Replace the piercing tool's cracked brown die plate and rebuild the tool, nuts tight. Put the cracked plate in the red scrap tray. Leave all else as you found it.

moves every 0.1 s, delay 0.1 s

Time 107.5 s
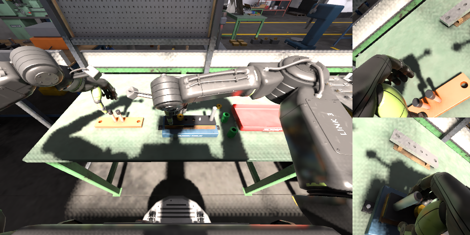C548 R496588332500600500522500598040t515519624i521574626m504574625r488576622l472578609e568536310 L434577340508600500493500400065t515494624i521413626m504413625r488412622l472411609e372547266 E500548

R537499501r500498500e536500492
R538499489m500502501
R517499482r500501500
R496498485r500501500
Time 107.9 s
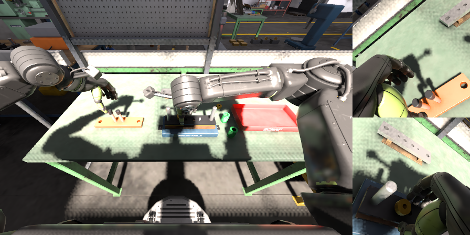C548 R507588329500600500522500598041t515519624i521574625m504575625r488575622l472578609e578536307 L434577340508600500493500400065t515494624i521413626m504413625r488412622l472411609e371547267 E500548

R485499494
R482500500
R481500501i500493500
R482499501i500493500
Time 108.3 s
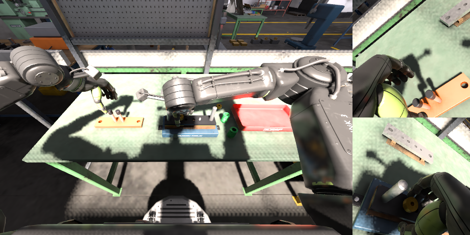C548 R501588328500600501522499598044t515519624i521576625m503581626r488575621l472578609e572536309 L434578340508600500493500400065t515494624i521413626m504413625r488412622l472411609e371547266 E500548

R482499500i500497500m501493499
R488500504i500501500m501493498
R497500512m500495498r501494500
R510500512m500499500e510499498
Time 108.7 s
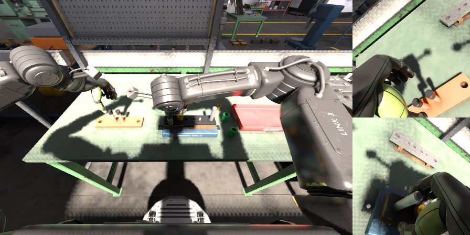C548 R496588332500600500522500598040t515519624i521574625m504573624r488576622l472578609e568537310 L434578340508600500493500400065t515494624i521413626m504413625r488412622l472411609e372547266 E500548

R524499502m500501501r500498500e522498495
R525499496m500502501e522500495
R513499496r500501500e511500497
Rr500501500
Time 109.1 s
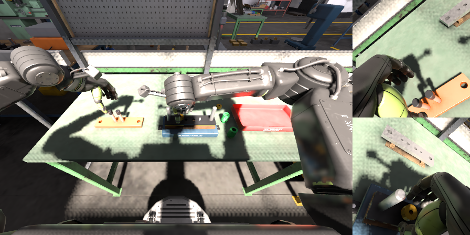C548 R504588332500600500522500598041t515519624i521575625m504575625r488575622l472578609e575536308 L434577340508600500493500400065t515494624i521413626m504413625r488412622l472411609e371547267 E500548

hold
hold
hold
Rt500505500i500495500m500495500r500495500l500496500
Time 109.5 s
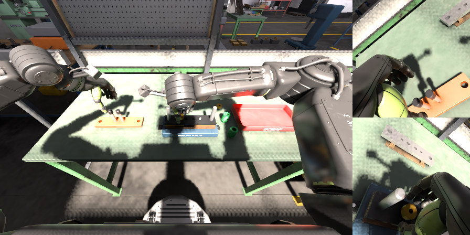C548 R504588332500600500522500598041t515519624i521575625m504575625r488575622l472578609e575536308 L434577340508600500493500400065t515494624i521413626m504413625r488412622l472411609e372547267 E500548

hold
Ri500495500m500495500r500495500l500496500
Rt500504500i500495500m500495500r500495500l500496500
Rt500504500i500495500m500495500r500495500l500495500
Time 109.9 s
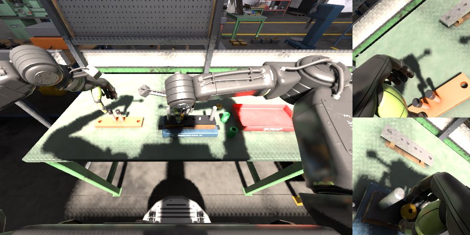C548 R504588332500600500522500598030t515524624i521569626m504569625r488569622l472573609e575536308 L434577340508600500493500400065t515494624i521413626m504413625r488412622l472411609e372547267 E500548

Rt500504500i500494500m500495500r500494500l500495500
Rt500504500i500494500m500495500r500494500l500495500
Rt500499500i500499500m500497500r500494500l500494500
R501499499t500505499i500497499m500499499l500493500
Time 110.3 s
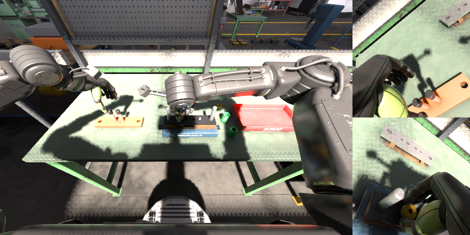C548 R504588332500600500522500598023t515526625i521564626m504564626r488561622l472566609e575536308 L434577340508600500493500400065t515494624i521413626m504413625r488412622l472411609e372547266 E500548

Rt501511497i500495498m500498498
Rt501515496i500493498m500497498
hold
Ri499492498m500495499r500499500
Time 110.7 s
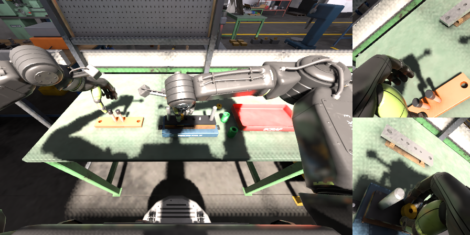C548 R504588332500600500522500598021t515529624i522564626m504565625r488559622l472561609e575536308 L434577340508600500493500400065t515494624i521413626m504413625r488412622l472411609e372547267 E500548

hold
Rm500494498
R501499499500499500500
R501498499500493500500
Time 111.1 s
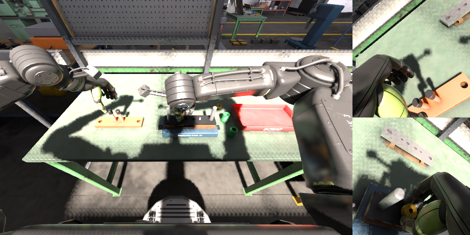C548 R504588332500600500521500598021t515529624i521564626m504565625r488559622l472561609e575536308 L434577340508600500493500400065t515494624i521413626m504413625r488412622l472411609e372547267 E500548

R501498499500487500500
R502498499500485500500
R501497499500485500500
R501496499500490500500
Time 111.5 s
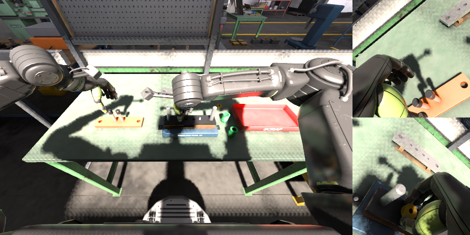C548 R504587332501600500500500600021t515528624i521564626m504564625r488559622l472561609e581537307 L434577340508600500493500400065t515494624i521413626m504413625r488412622l472411609e371547267 E500548

R501495499
R500494499
R500494499
hold
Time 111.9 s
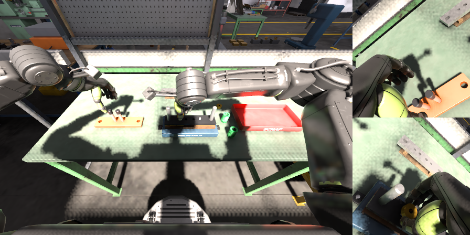C548 R504586332501600500497500600021t515528624i521564626m504564625r488559622l472561609e581536306 L434577340508600500493500400065t515494624i521413626m504413625r488412622l472411609e372547267 E500548

hold
hold
R502496507
R504493517
R506495531500499500500
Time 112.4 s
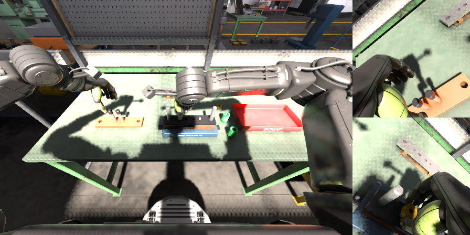C548 R504584334500600500497500600021t515528624i521564626m504564625r488559622l472561609e582536306 L434577340508600500493500400065t515494624i521413626m504413625r488412622l472411609e372547267 E500548

R509499542501498500500e505503499
R518504544e511505497
R526507541500498500500
R533512535500498500500
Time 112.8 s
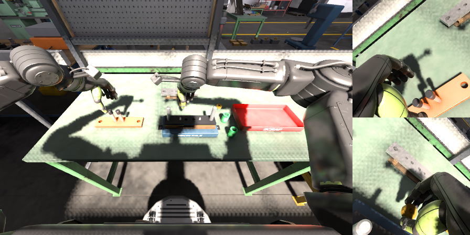C548 R509585352501600500495500600021t515528624i521564626m504564625r488559622l472561609e586539305 L434578340508600500493500400065t515494624i521413626m504413625r488412622l472411609e372547266 E500548

R536515530
R532523523501499501500
R524529517
R514529509501499500500
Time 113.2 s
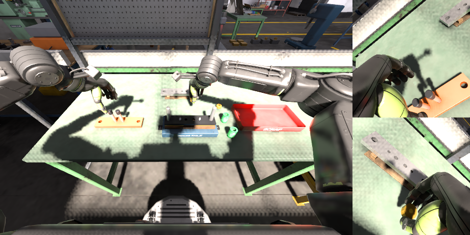C548 R523594364500600500493500600021t515528624i521564626m504564625r488559622l472561609e593546302 L434577340508600500493500400065t515494624i521413626m504413625r488412622l472411609e371547266 E500548

R505523502e501509500
R501512499
hold
hold
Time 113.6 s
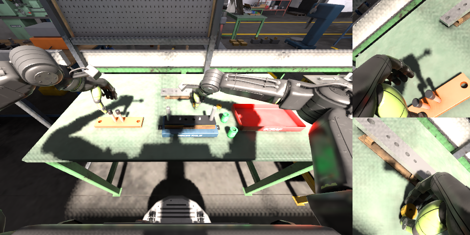C548 R525602366500600500492500600021t515528624i521564626m504564625r488559622l472561609e594548302 L434577340508600500493500400065t515494624i521413626m504413625r488412622l472411609e371547266 E500548

R501499499
R501500499
R501502499
R501503499
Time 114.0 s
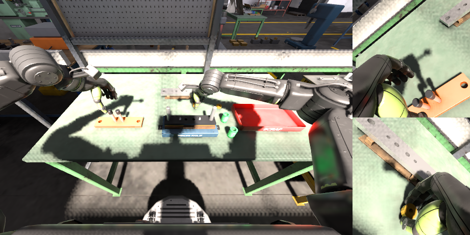C548 R525602366500600500492500600021t515528624i521564626m504564625r488559622l472561609e594549302 L434577340508600500493500400065t515494624i521413626m504413625r488412622l472411609e371547266 E500548

R501504499
R501504499
R500504499
R500504499t500512497i500491497
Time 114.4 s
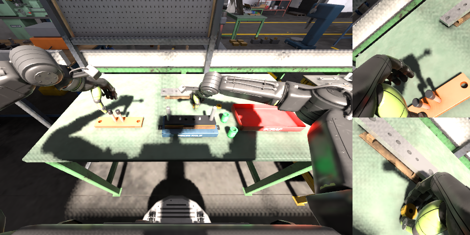C548 R525604366500600501492499600020t515528624i521564626m504564625r488559622l472561609e594550302 L434577340508600500493500400065t515494624i521413626m504413625r488412622l472411609e371547266 E500548

R501499499
hold
hold
hold
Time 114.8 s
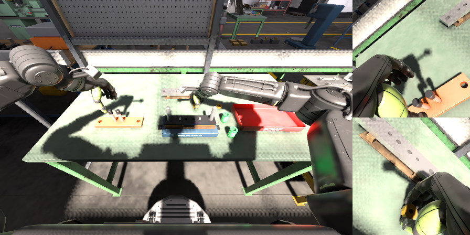C548 R525604366500600500492500600020t514528624i521563625m504564625r488559622l472561609e594550302 L434577340508600500493500400065t515494624i521413626m504413625r488412622l472411609e371547266 E500548

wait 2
Ri499493498m501496499
R500500499t500506498i500497499m500498499
Rt500499500i500501500m499500500
Rt500498500i500502500m500502500r500503500l500503500
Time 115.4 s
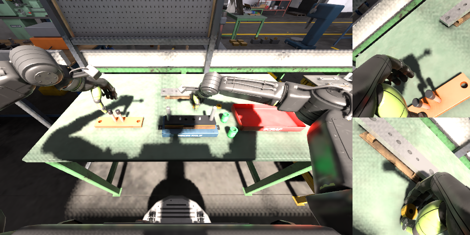C548 R525604366500600500492500600022t514527624i522564625m504565625r488559622l472561609e594550302 L434577340508600500493500400065t515494624i521413626m504413625r488412622l472411609e371547266 E500548

R501499499t500496500i500504500m500504500r500505500l500505500
R501498499t501489500i500512500m500512500r500513500l500516500
R501496499t501483500i500518500m500518500r500519500l501520500
R501486499t501487500m500514500r500515500l499518500
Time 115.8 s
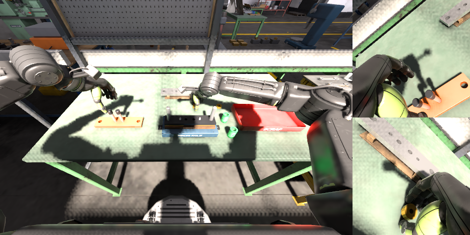C548 R525604366500600500492500600044t515517624i522576625m504577625r488572622l472576610e594550302 L434577340508600500493500400065t515494624i521413626m504413625r488412622l472411609e371547266 E500548

R501475499500500501500r500513500l501510499
R500462496499501502500
R498452491499501502500
R495450481500501502500l500501500e503475495
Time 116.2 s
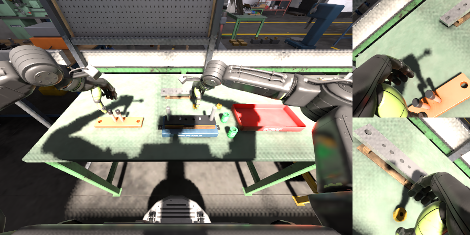C548 R524589364498600500493500600059t515509624i521583625m504584625r488584622l473586609e594544301 L434577340508600500493500400065t515494624i521413626m504413625r488412622l472411609e371547266 E500548

R493454472500501503500e505476493
R491460465e504479493
R489467460499500502500e502482494
R487478455499501503500e502486495
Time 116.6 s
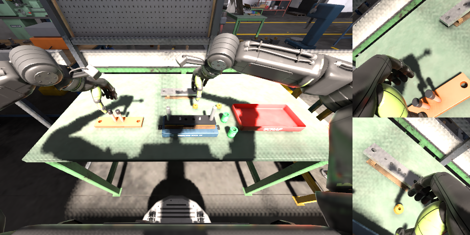C548 R520571350494600500494500600059t515509624i521583625m504584625r488584622l473587609e596534298 L434577340508600500493500400065t515494624i521413626m504413625r488412622l472411609e371547266 E500548

R487491452e501490497
R489508458500500502500e501498499
R491522469
R496528483499500501500
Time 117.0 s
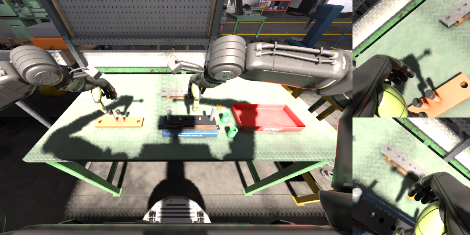C548 R515574333492600500495499600059t515509624i521583625m504584625r488584622l473587609e597533298 L434577340508600500493500400065t515494624i521413626m504413625r488412622l472411609e371547267 E500548

R499525494
R501514498
hold
R501499499
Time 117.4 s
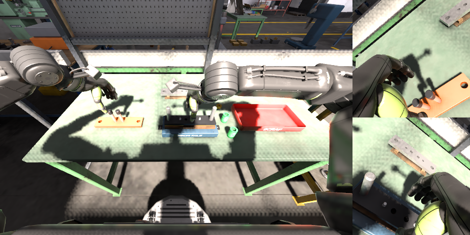C548 R514581331491600499495500600059t515509624i521583625m504584625r488584622l473587609e597536298 L434577340508600500493500400065t515494624i521413626m504413625r488412622l472411609e371547266 E500548

hold
R501501499
R501507500
R501514500
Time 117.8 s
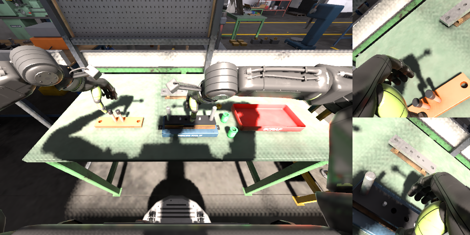C548 R514583331491600499495500600059t515509624i521583625m504584625r488584622l473587609e597537299 L434577340508600500493500400065t515494624i521413626m504413625r488412622l472411609e371547267 E500548

R500520499
R500523499
R501521499
R501514499
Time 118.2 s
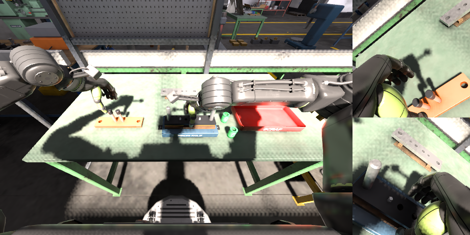C548 R514592331491600499495500600059t515509624i521583625m504584625r488584622l473587609e597543300 L434577340508600500493500400065t515494624i521413626m504413625r488412622l472411609e371547266 E500548

R501507499
hold
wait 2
Rt500506500i500495500m500495500r500495500l500495500
hold
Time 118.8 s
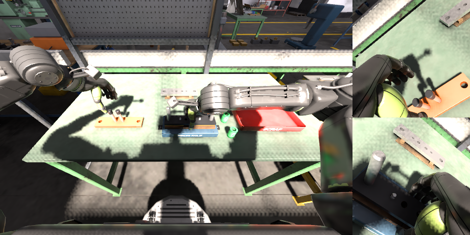C548 R514594331491600499495500600059t515509624i521583625m504584625r488584622l473587609e597544300 L434577340508600500493500400065t515494624i521413626m504413625r488412622l472411609e371547267 E500548

Rt500506500i500495500m500495500r500495500l500495500
Rt500504500i499500500m500495500r500495500l500495500
Rt500504500m500495500r500495500l500495500
Rt500504500m501500500r500494500l500495500
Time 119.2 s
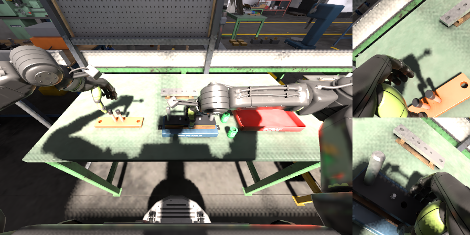C548 R514594331491600499495500600047t515516624i521580625m504578626r488577622l473579609e596544300 L434577340508600500493500400065t515494624i521413626m504413625r488412622l472411609e371547266 E500548

R501499498r500499500l500495500
Rt500507499i500495500m500496499r500498499l500498500
Rt502524495i500486499m500490498r500495499
Rt504538487i500478496m500486496r500493498l500498500
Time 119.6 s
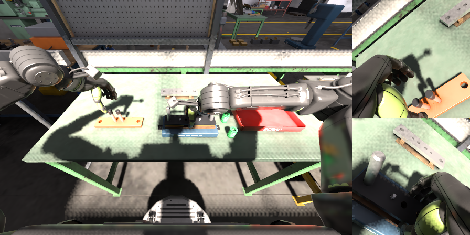C548 R514594331491600499495500600044t515519624i521579625m504578626r488577622l473575609e597544300 L434577340508600500493500400065t515494624i521413626m504413625r488412622l472411609e371547266 E500548

Rt504541484i500477495m500486496r500493498
Rt504543483i500476494m500484496r500493498l500497500
Rt504542483l500497500
Rm501483496
Rr501493499
R501498499500500500500
R501496499500498500500
R501494500e502493498
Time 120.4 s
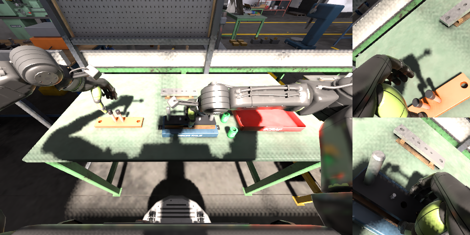C548 R514594331492600499494501600041t516521624i521577625m504577626r488576622l472573609e597544299 L434577340508600500493500400065t515494624i521413626m504413625r488412622l472411609e371547266 E500548

R500492500l501497500e501493499
R500490499
R500490499501500500500
R500490499t502542483m500484495l499501500
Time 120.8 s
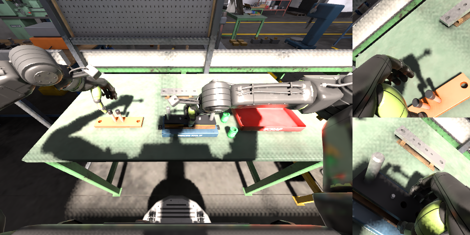C548 R514592331492600499493501600041t517520624i521577625m504576626r488575622l473570609e597542299 L434577340508600500493500400065t515494624i521413626m504413625r488412622l472411609e371547266 E500548

R500491499
R500488499
R501488500
R501489500
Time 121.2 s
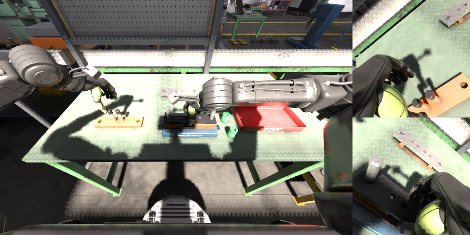C548 R514589331492600499492500600041t516520624i521577625m504576626r488575622l472571609e597541299 L434577340508600500493500400065t515494624i521413626m504413625r488412622l472411609e371547266 E500548

R500497499
hold
hold
R501497499
